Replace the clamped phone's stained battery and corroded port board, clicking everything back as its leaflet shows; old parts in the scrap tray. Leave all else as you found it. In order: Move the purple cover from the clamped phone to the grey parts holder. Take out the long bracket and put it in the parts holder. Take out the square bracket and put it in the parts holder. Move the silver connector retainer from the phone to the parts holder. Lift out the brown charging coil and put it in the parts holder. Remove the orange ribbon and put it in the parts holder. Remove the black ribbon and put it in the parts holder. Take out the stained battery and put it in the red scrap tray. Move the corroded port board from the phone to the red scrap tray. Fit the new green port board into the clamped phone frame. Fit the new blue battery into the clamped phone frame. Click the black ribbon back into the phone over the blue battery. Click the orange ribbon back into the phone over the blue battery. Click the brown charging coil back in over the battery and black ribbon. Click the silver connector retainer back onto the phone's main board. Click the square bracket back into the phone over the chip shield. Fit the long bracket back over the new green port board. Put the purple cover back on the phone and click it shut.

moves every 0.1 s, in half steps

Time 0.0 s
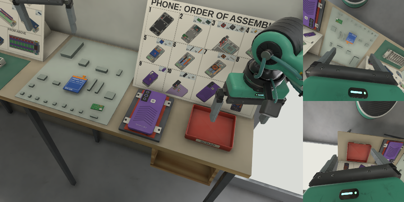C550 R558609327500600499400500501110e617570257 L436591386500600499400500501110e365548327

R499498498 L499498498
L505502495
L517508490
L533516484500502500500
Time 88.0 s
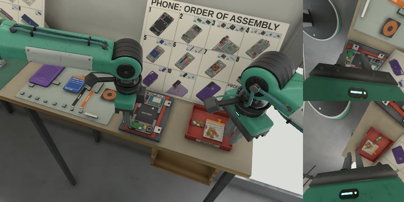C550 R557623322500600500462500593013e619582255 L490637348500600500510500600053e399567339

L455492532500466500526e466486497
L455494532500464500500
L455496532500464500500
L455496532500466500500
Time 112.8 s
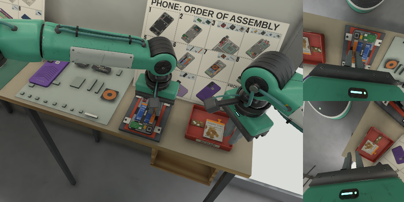C550 R557623322500600500462500593013e619581255 L510640354500600499404500529010e420565336

L499500498
hold
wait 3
L498506499500502500500
L499512502500504500500
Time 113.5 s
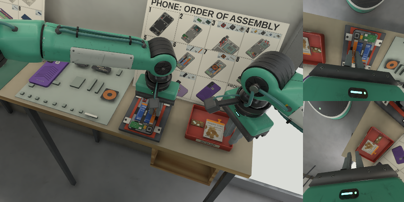C550 R557623322500600500462500593013e619582255 L510641354500600499404500530010e421566336

L500512500
L498506499
L499502498
L499502498500500500510
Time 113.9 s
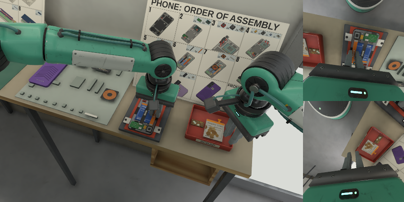C550 R557623322500600500462500593013e619582255 L510643355500600499405500531010e421567336

L499500498500500500506
hold
hold
hold
L496494499
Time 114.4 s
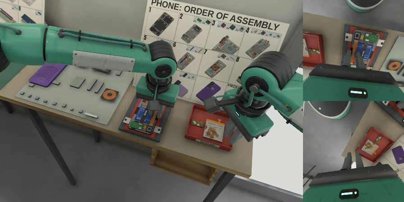C550 R557623322500600500462500593013e619582255 L510643355500600499405500531016e421567336

L496488499e503490497
L499488498e505488495
Le507498498
hold
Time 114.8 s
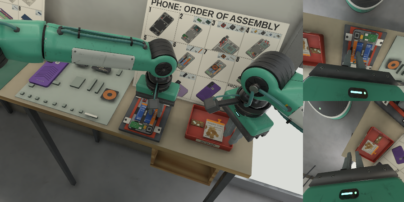C550 R557623322500600500462500593013e619582255 L510641355500600499405500531016e421565335

L498498499500500500491
hold
hold
hold
hold
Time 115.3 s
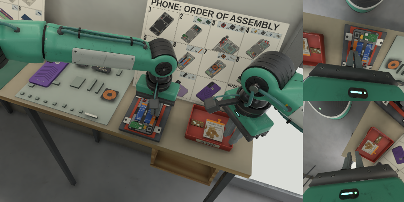C550 R557623322500600500462500593013e619582255 L510641355500600499405500531004e421565335

L497502497
L497508497
L499510498
L499510498
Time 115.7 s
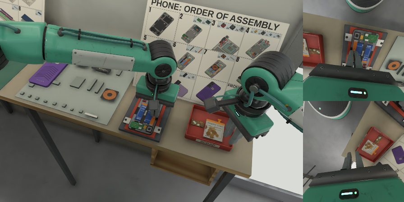C550 R557623322500600500462500593013e619582255 L510642355500600499405500531004e421566336

L499514498
L498518499
L498520499500500500500
hold
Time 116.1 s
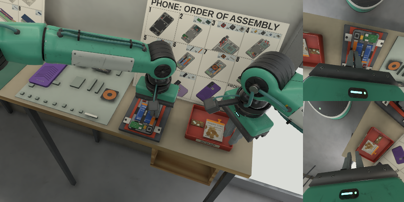C550 R557623322500600500462500593013e619581255 L510643355500600499405500531004e421566336

hold
L499510498
L499500498
L499492498
L498482499
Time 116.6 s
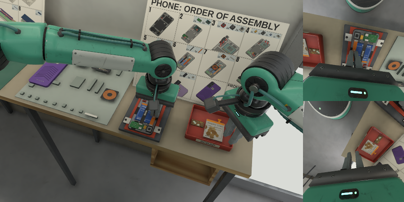C550 R557623323500600499462501593013e619582255 L510642355500600499405500531004e421566336

L487472503
L472468511500500500540
L453472523500500500540
L434482532500500500540e447486507
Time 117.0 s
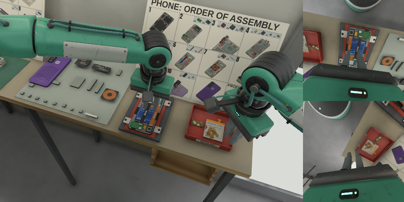C550 R557623322500600500462500593013e619582255 L505637358500600499405500531031e416564336

L419492543500500500526
L411500547
L409508549
L411514547e434510506
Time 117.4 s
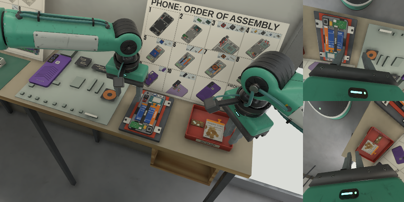C550 R557623322500600500462500593013e619582255 L486637368500600499405500531057e400563338

L422518540e448508503
L437520529
L458520520
L474518512
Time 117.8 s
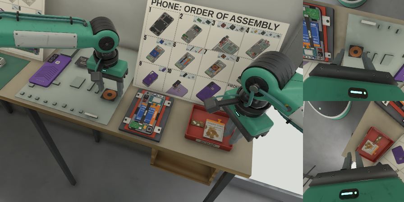C550 R557623322500600500462500593013e619582255 L473641375500600499405500531057e390565339

L488510505
L496504501
hold
hold
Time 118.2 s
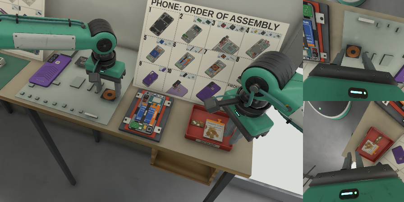C550 R557623322500600500462500593013e619582255 L471643376500600499405500531057e389566339

hold
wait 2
L498506499
L500512500
L500512500
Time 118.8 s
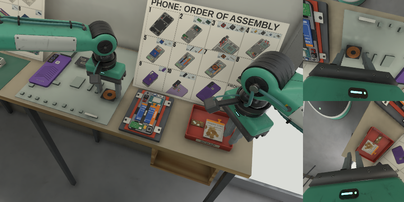C550 R557623322500600500462500593013e619582255 L472645376500600499405500531057e389567339

L499510498
L499506498
L499502498
L498500499
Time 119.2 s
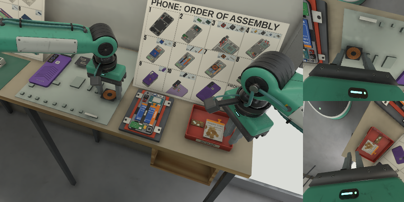C550 R557623322500600500462500593013e619582255 L472646376500600499405500531057e389568340

L498500499500500500460
L499498498500500500460
L499498498500500500460
L499498498501500498490
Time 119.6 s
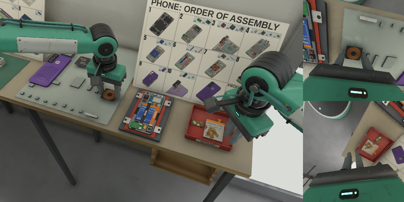C550 R557623322500600500462500593013e619582255 L472647376500600499405500531049e389569340

L497498497501500498490
L496498499502500501490
hold
L501498498500500500500
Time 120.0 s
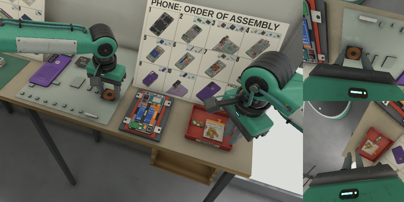C550 R557623322500600500462500593013e619582255 L472647377500600500405500531049e389569340

L499498498
hold
hold
hold
L499490498
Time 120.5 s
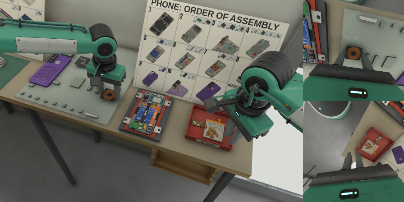C550 R557623322500600500462500593013e619582255 L472647376500600499405500531049e389569340

L501482498
L506474493
L514468487e515484498
L531468475e528476495
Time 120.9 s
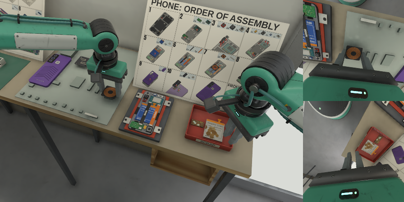C550 R557623322500600500462500593013e619582255 L473642375500600499405500531049e390566339

L548470465500498500500e540482496
L563474456e550490497
L568482452e557492496
L573490449
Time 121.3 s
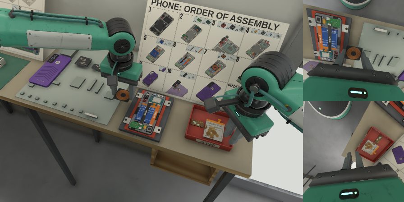C550 R557623322500600500462500593013e619582255 L486637367500600499405500530049e400562338

L573494451
L563502456500498500500
L551508464
L534512474
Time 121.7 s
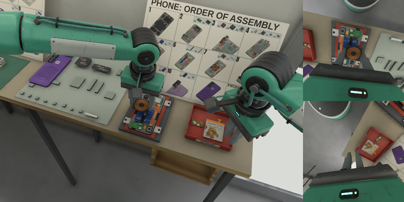C550 R557623322500600500462500593013e619582255 L501637358499600499404499529049e412563337

L519514484501500498500e521506497
L506510491
L501504496
hold
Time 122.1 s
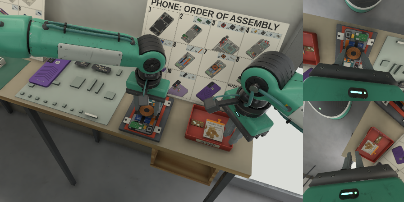C550 R557623322500600500462500593013e619582255 L504640356500600499404500529049e415563336

hold
hold
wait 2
L498506499498502499500
L499512502498504499500
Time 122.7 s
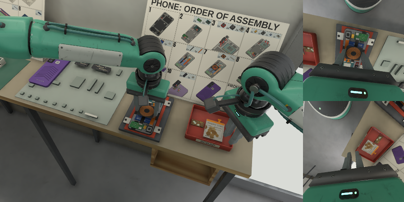C550 R557623322500600500462500593013e619582255 L504641356500600498405500530049e415564337

L500512500
L498508499
hold
L499500498500500500510
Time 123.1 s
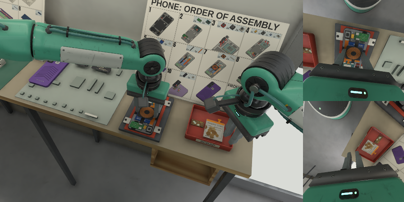C550 R557623322500600500462500593013e619582255 L504642356500600498405500531049e415566337

L499500498500500500506
hold
hold
hold
L498494499
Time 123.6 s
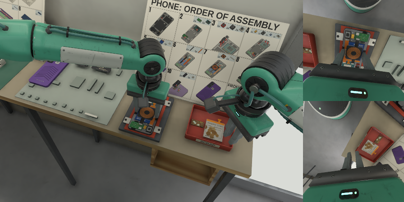C550 R557623322500600500462500593013e619582255 L504643356500600498405501531055e415566337

L498488499502500501500
L499488498
hold
hold
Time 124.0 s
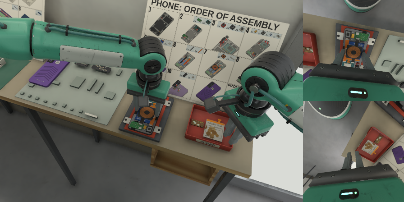C550 R557623322500600500462500593013e619582255 L504641356500600499405500531055e415565337

L497498497500500500469
hold
hold
hold
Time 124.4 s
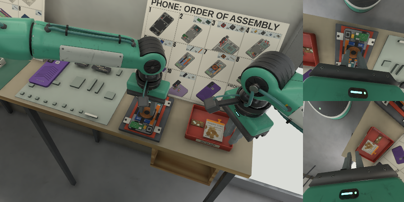C550 R557623322500600500462500593013e619582255 L504641356500600499405500531024e415565337

L498498499
L498502499
L499506498
L499510498
L499510498
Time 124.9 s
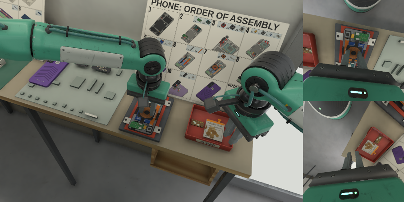C550 R557623322500600500462500593013e619582255 L504642356500600499405500531024e415566337

L499514498
L499518498
L499520498500500500500
hold
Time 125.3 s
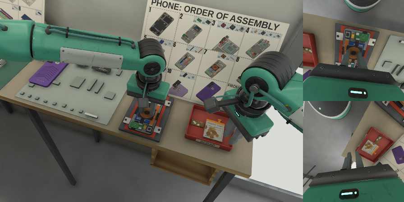C550 R557623322500600500462500593013e619582255 L504642356500600500405500530024e415566337

hold
L499510498
L499502498
L499492498
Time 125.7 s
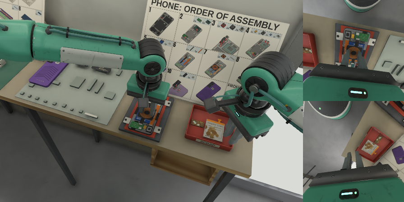C550 R557623323500600499462501593013e619582255 L504642356500600499405500531024e415566337

L497484497e501486496
L490476497501504498500e494486498
L485474496500512500500e488488499
L478480498500520500500
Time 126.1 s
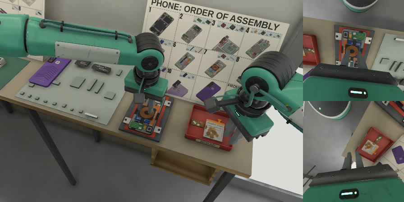C550 R557623322500600500462500593013e619582255 L502638356500600499407500536024e413563337

L472484497500526500491
L466486497500532500500
L461488498500536500500
L457494497500538500500
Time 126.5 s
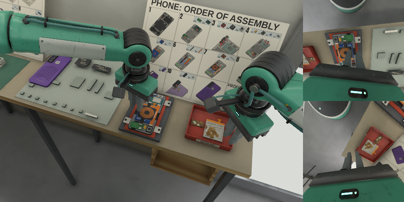C550 R557623322500600500462500593013e619582255 L494636356500600499419500558015e406562338

L457496497500538500500
L457496497500538500500e464500503
L457498497500538500500
L457500497500538500500
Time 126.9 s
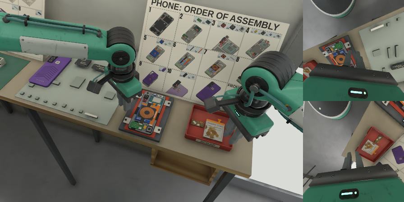C550 R557623322500600500462500593013e619581255 L486635356500600499439501579015e397562338

L457500497499536502500
L457502497499536502500
L459502498500538500500
L459502498500536500500e463506499
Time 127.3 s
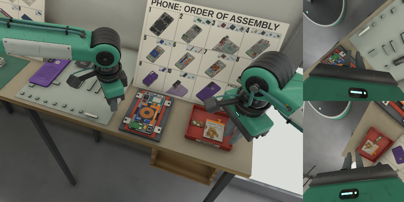C550 R557623322500600500462500593013e619581255 L477636356500600499464501593015e388565339

L457502497500536500500e466504497
L457504497500538500500e464508497
L459506498500538500500e466510497
L459506498500538500500
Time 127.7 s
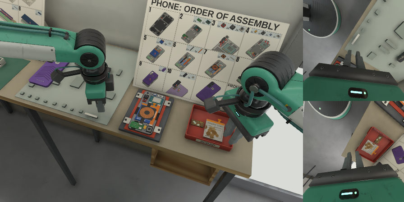C550 R557623322500600500462500593013e619582255 L468637356500600499492501600015e379566338

L459508498500536500500
L459510498500536500500
L459510498500536500500
L466510497500532500500
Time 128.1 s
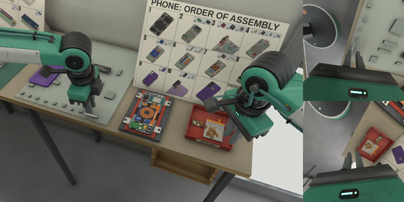C550 R557623322500600500462500593013e619582255 L459640355500600499519501598015e371569337

L472510497499526502500
L480512497499518502500
L486512498500510500500
L492508498
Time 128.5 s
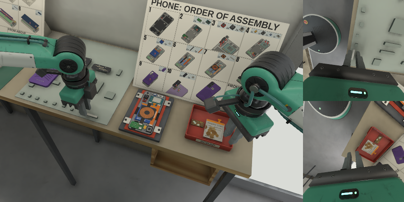C550 R557623322500600500462500593013e619582255 L456643355499600499530501595015e367571336

L494504498e498498499
hold
hold
hold
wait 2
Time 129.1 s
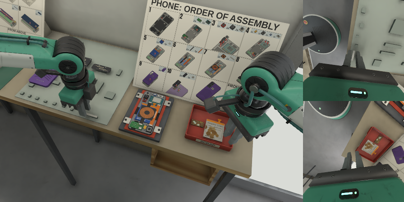C550 R557623322500600500462500593013e619582255 L455643355499600499530501595015e367570336

L501506498
L502512501
L500512500
L498510499
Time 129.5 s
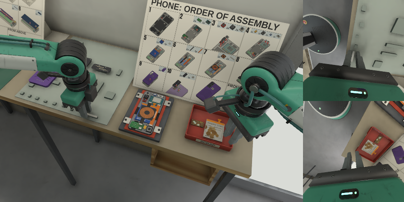C550 R557623322500600500462500593013e619582255 L456646356499600499530501595015e367572337

L499506498
L499502498
hold
L499498498502500501485
hold
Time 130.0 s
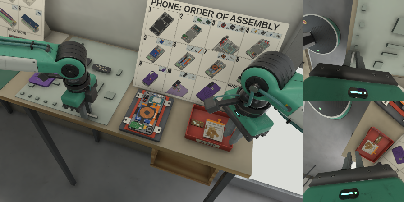C550 R557623322500600500462500593013e619582255 L456646356499600500530501595009e367572337

hold
hold
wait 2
L498492499
L500484500
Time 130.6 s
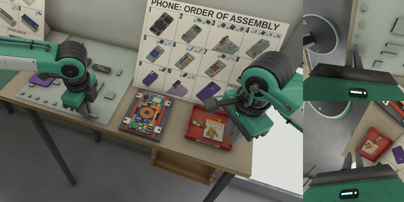C550 R557623322500600500462500593013e619582255 L456645356499600500530500595006e367572337

L508474500
L520470501
L542470507
L561472512e561488512
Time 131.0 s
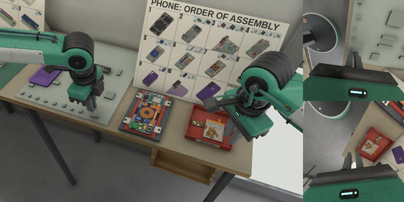C550 R557623322500600500462500593013e619582255 L463639357499600500530501595006e372570337

L577478516e578490512
L586482518501500498500e588500512
L590486519501498498500e595504510
L590490519e594506506
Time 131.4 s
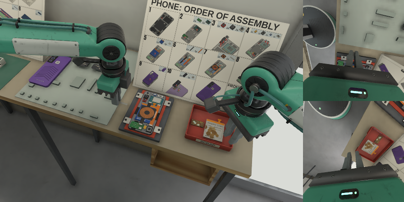C550 R557623323500600500462500593013e619582255 L482636362499600499529501596006e390568340

L591496517e595512502
L589502517e596518498
L577506516e586522495
L563510512501498498500e574518492
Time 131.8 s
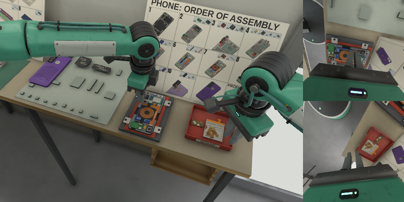C550 R557623322500600500462501593013e619582255 L501637365499600499529501596006e410571339

L541512509
L524512504
L510508501
L502504499
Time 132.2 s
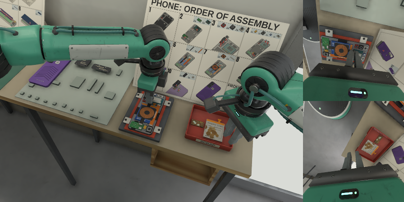C550 R557623322500600500462500593013e619582255 L506640366500600499529501596006e418574338

hold
hold
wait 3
L498506499500502500500
L500512500500504500500
